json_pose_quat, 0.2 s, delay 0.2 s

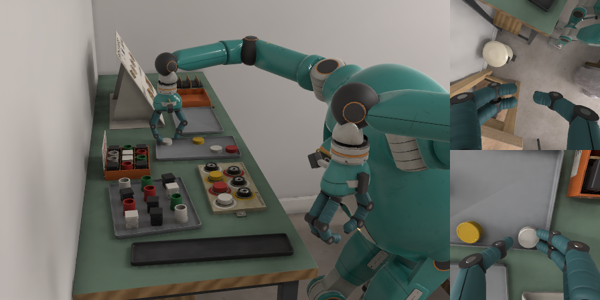R 540 -418 31, 1 0 -100, 100 8 1, 37, tips 0 -27 145, 12 27 146, -12 26 147. L 322 427 169, 0 0 -100, -93 -36 0, 22, tips 0 20 129, 12 -19 131, -12 -19 131. Base. Camera 665 1119 651, -18 -90 -40, -98 19 2
{"right": {"position": [0.540, -0.418, 0.031], "rotation": [0.002, 0.680, 0.734, 0.003], "gripper": 0.037, "thumb": [0.000, -0.027, 0.145], "index": [0.012, 0.027, 0.146], "middle": [-0.012, 0.026, 0.147]}, "left": {"position": [0.322, 0.427, 0.169], "rotation": [0.000, 0.825, -0.565, -0.002], "gripper": 0.022, "thumb": [0.000, 0.020, 0.129], "index": [0.012, -0.019, 0.131], "middle": [-0.012, -0.019, 0.131]}, "base": [0.000, 0.000, 0.000]}

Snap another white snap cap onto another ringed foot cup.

{"right": {"position": [0.535, -0.419, 0.031], "thumb": [0.000, -0.027, 0.146]}, "left": {"position": [0.322, 0.427, 0.170], "gripper": 0.023, "thumb": [0.000, 0.020, 0.130], "index": [0.012, -0.020, 0.131]}}
